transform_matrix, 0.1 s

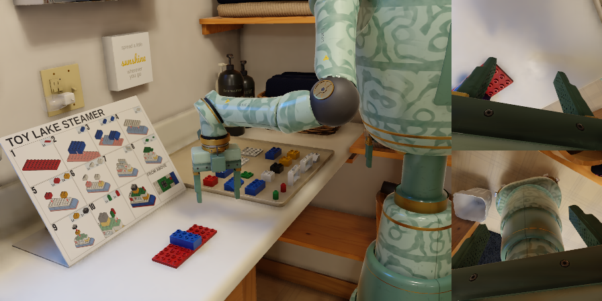R 251 -35 15, 0 0 -100, 0 -100 0, 110. L 13 512 68, 0 0 -100, 3 -100 0, 80. Base. Camera -943 589 522, 94 -10 -34, -12 -99 -5
right matrix: 1.000 0.000 -0.001 0.251 0.000 -1.000 -0.001 -0.035 -0.001 0.001 -1.000 0.015; gripper: 0.110
left matrix: 1.000 0.027 -0.001 0.013 0.027 -1.000 0.000 0.512 -0.001 0.000 -1.000 0.068; gripper: 0.080
base: 0.000 0.000 0.000

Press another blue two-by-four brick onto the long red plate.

right matrix: 1.000 0.000 0.000 0.251 0.000 -1.000 0.000 -0.035 0.000 0.000 -1.000 0.015
left matrix: 0.981 0.192 -0.001 0.037 0.192 -0.981 -0.001 0.492 -0.001 0.000 -1.000 0.070
